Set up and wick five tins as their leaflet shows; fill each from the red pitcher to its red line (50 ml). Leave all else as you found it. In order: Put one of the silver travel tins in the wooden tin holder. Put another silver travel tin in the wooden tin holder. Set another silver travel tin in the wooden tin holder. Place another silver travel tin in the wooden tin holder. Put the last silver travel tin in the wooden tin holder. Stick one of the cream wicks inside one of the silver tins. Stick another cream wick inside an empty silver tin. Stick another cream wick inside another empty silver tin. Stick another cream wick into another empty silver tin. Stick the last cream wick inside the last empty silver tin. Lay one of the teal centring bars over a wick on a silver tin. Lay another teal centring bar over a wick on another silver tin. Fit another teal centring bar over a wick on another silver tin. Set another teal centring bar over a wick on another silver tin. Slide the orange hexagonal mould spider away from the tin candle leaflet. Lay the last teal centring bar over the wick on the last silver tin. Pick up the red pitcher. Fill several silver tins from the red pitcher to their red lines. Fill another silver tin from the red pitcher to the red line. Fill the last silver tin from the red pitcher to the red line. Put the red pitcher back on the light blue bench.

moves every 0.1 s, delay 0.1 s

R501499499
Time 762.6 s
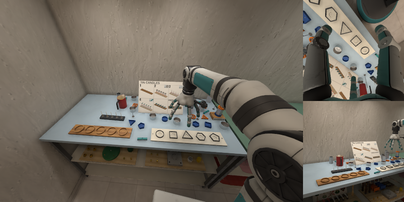C537 R547608361500600500402500520158t500410647i585472647m553573647r447573647l415472647e550538259

B504499503
B514497510
B527495518
B538493525
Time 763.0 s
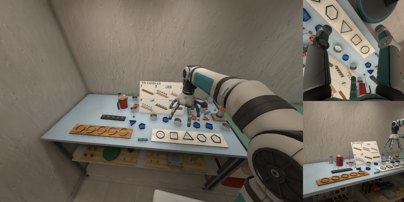C537 R548608361500600500402500520158t500410647i585472647m553573647r447573647l415472647e550538259

B542492528
B540493527
B532494522
B519496514
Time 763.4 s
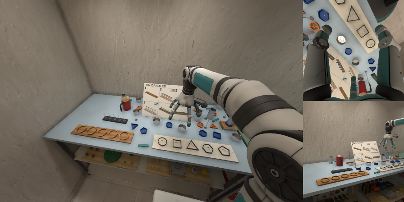C537 R547609360500600500402500520158t500410647i585472647m553573647r447573647l415472647e550538259

B506499505
hold
hold
hold
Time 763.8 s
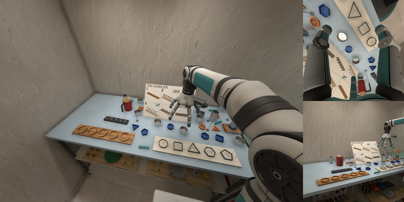C537 R547608360500600500402500520158t500410647i585472647m553573647r447573647l415472647e550538259

hold
hold
hold
hold
hold
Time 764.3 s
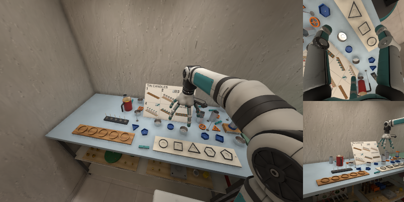C537 R547608361500600500402500520158t500410647i585472647m553573647r447573647l415472647e550538259

R501496499e500496500
R501490499e500491500
R501485499e500485500
R501480498e500481500
R501476498e500479500
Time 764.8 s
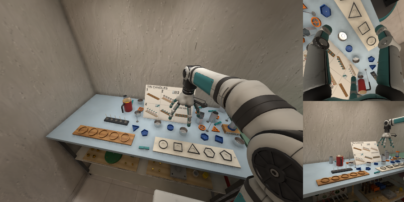C537 R547608361500600500402500520158t500410647i585472647m553573647r447573647l415472647e550538259

R501472499e500479500
R501475499e500479500
R501478499e500479500
R501479499e500479500
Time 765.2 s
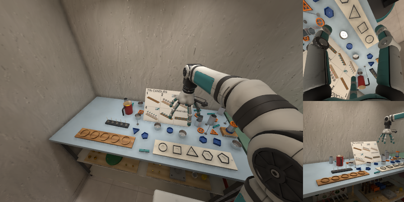C537 R547606361500600500402500520158t500410647i585472647m553573647r447573647l415472647e550538259

R501479499e500479500
R501479499e500479500
R501478498e500479500
R501477498e500479500
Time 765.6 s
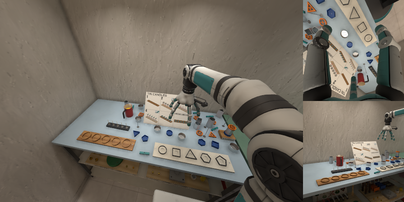C537 R547607361500600500402500520158t500410647i585472647m553573647r447573647l415472647e550538259

R502478499e500479500
R502479499e500479500
R501479499e500479500
R501478499e500479500
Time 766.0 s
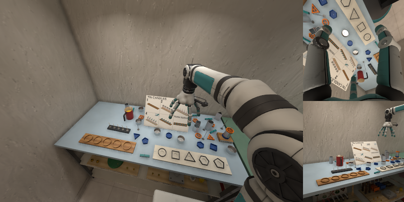C537 R548607361500600500402500520158t500410647i585472647m553573647r447573647l415472647e550538259

R501478499e500479500
R501479498e500479500
R501479498e500479500
R501479498e500479500
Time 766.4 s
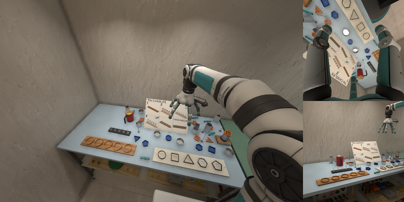C537 R547607361500600500402500520158t500410647i585472647m553573647r447573647l415472647e550538259

R501482499e500479500
R501487499e500482501
R501492499e500489500
hold
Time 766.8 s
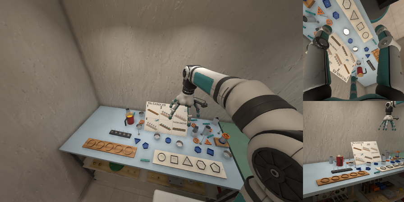C537 R547608361500600500402500520158t500410647i585472647m553573647r447573647l415472647e550537259

hold
R502499498
hold
hold
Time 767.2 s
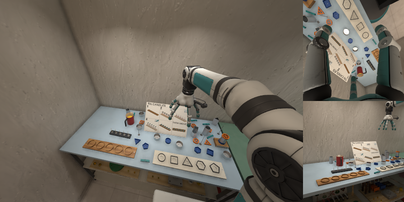C537 R547609361500600500402500520158t500410647i585472647m553573647r447573647l415472647e550538259

R503509500t500503500i497501500m498498500r502498500l503501500
R505520501t500506500i494502500m496495500r504495500l506502500
R508533502t500509500i491503500m495492500r505492500l509503500
R509542503t500510500i491503500m494492500r506492500l509503500
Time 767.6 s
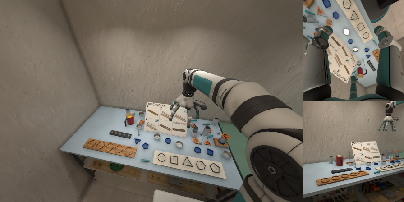C537 R548613361500600500402500520157t500413647i582473647m551570647r449570647l418473647e550538260

R510548504t500509500i490503500m494492500r506492500l510503500
R511550504t500507500i490503500m494492500r506492500l510503500
R512551504t500505500i490503500m494491500r506491500l510503500
R511551503t500505500i490504500m494491500r506491500l510504500
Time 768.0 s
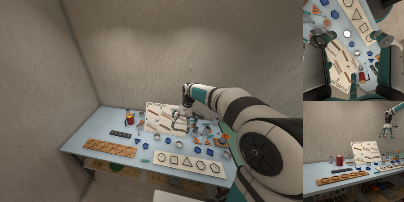C537 R552634363500600499402500520132t500425647i570477647m543560647r457560647l430477647e551539267

R511551503t500506500i490504500m494491500r506491500l510504500
R511551503t500507500i490504500m493491500r507491500l510504500
R511551504t500508500i489503500m493491500r507491500l511503500
R511551504t500509500i489503500m493491500r507491500l511503500
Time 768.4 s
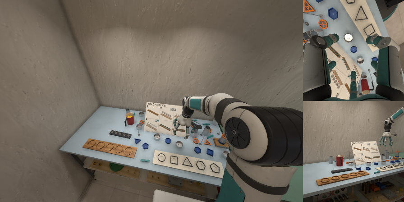C537 R557657365500600499402500520110t500433647i558482647m536549647r464549647l442482647e552543278

R511548503t500509500i490503500m497495500r506492500l510503500
R510543502t500509500i495502500m497496500r503496500l505502500
R507535502t500509500i497501500m497496500r502497500l503501500
R505527501t500505500
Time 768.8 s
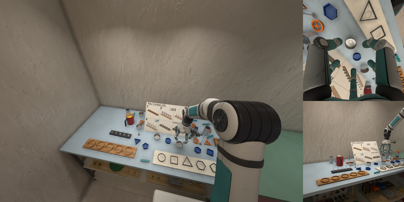C537 R561679367500600499402500520088t500444647i546485647m530541647r471540647l454485647e555549291

R503517500t500505500
R502509499t500503499i496501499m497496499r503496499l505501499
R501503499t500507499i491503498m495493498r506492498l509503498
Rt500502500i500500499m501501500r500501500l500500499
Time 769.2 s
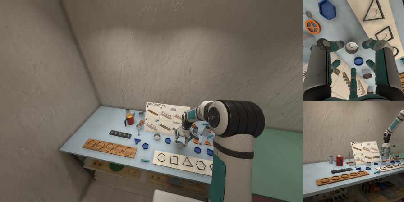C537 R562688368500600500402500520079t500451647i545486647m527537647r473538647l455486647e556553296

Ri503499500r498503500l497499500
hold
hold
hold
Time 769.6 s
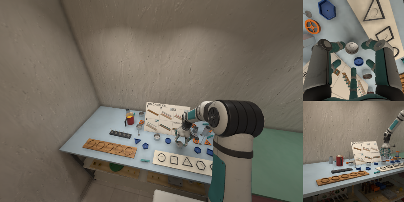C537 R562688368500600500402500520078t500453647i544486646m528538647r473538646l456486646e556553296

hold
hold
R501498498
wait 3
R501505500
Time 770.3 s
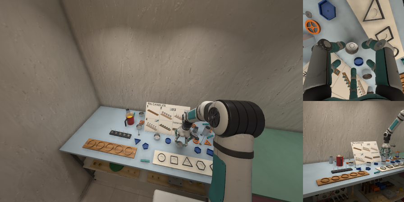C537 R562688368500600500402500520078t500453647i545486646m528538647r473538646l456486646e556553296

R501513501
R500521503
R500526504
R500528503
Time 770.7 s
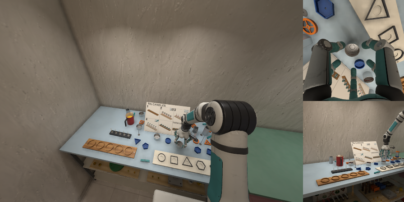C537 R562695369500600499402500520078t500453647i545486646m528538647r473538646l456486646e556556300

R501528503
R501525501
R501519499
R500512499
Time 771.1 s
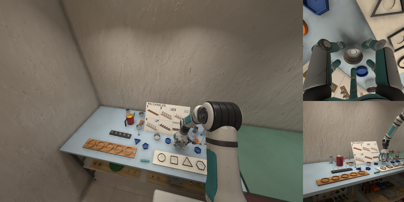C537 R562707370500600499402500520078t500453647i545486646m528538647r473538646l456486646e556563308

R500507499
hold
R501500499
hold
